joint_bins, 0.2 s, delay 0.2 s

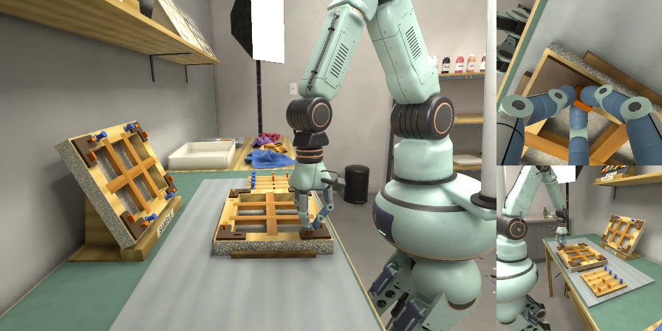R joints -31 19 126 -3 30 32, 314 207 84, -2 3 -100, 100 3 -2, 5, tips 0 -12 147, 9 5 147, -9 5 147. Torso joints 288. Base. Camera 418 848 398, 5 -97 -26, -100 -5 -4

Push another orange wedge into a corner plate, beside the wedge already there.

128 129 128 128 127 128 0 128 127 128 131 129 129 126 129 129 128 128 128 128
